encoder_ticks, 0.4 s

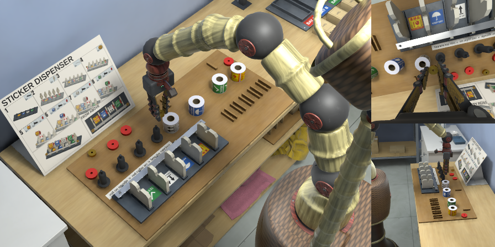R joints 2 22 28 83 0 47 14, 648 -15 131, 0 0 -100, 28 96 0, 25. Torso joints 246. Base. Camera -102 821 1492, 38 -49 -79, -80 -60 -1
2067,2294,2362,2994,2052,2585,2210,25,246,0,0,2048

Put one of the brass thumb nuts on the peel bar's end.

2146,2201,2401,3104,2048,2535,2133,15,246,0,0,2048
